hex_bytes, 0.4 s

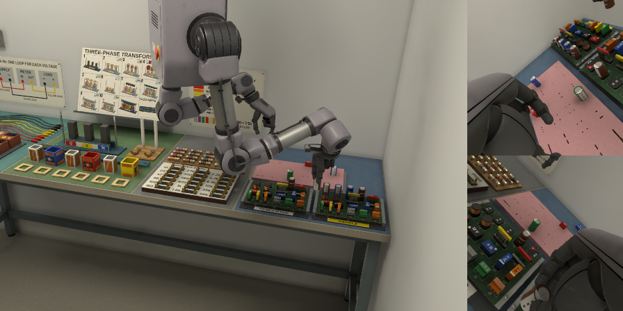R 308 708 1359, 0 100 -2, -1 2 100, 16, tips 15 30 124, 22 61 125, 5 61 125, -12 43 55, -28 40 51. L 145 686 1701, 0 100 1, -96 0 29, 21, tips 14 -22 124, 23 -72 125, 5 -44 74, -11 -40 66, -27 -38 59. Base. Camera 844, 1 42 91, 100 -3 0

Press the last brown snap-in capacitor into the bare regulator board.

800800800800800800FD2800800800800800800800800800800800800800800800800800800800800800C7780080080080080080080080080080080080080080080057EA2895C
